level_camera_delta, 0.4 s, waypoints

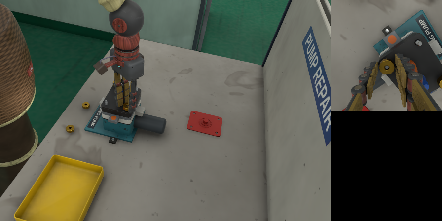R -63 586 607, 0 100 0, -67 0 74, 32. Camera 737, 7 71 70, 100 -10 0

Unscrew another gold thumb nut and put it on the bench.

R500500500500605500500
